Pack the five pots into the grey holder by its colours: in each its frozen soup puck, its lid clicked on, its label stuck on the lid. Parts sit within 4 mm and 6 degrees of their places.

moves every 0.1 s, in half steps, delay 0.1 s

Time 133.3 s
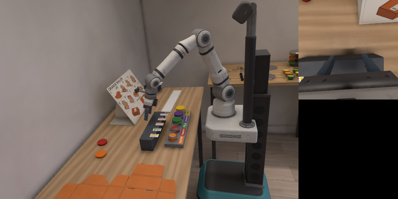C524 R474661553475597507525500597075e564561579

R386500468501498511500
R386498468502498510500
R388500466502498510500
R388500466502498510500
R388498466502498510500
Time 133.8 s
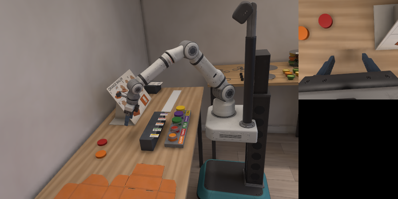C524 R444661544467594508524500597075e544574571

R388498466502498510500
R386502468501498511500
R389504467501498511500
R405520473501500508500
R427538478501500506500
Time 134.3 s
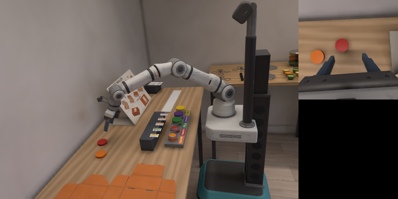C524 R415661535460591509522500598075e524597564

R458554488
R481562495
R494556498500500503500
R498544499
R501524498
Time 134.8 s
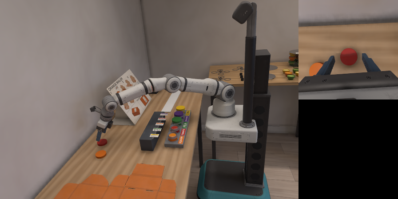C524 R405674532458590510522500597075e516615560

hold
hold
hold
R499510502
R499522502
